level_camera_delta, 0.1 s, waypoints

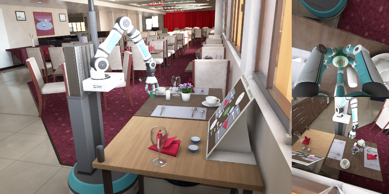R 28 575 1948, 0 100 -1, 79 0 61, 35, tips 0 -24 146, 23 -8 146, 15 21 146, -16 22 146, -24 -8 146. Base. Camera 659, -1 30 95, 100 4 0

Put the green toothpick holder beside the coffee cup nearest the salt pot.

R512506552501499500485t500511495i487504494m491488493r509487493l514506493 B500500500
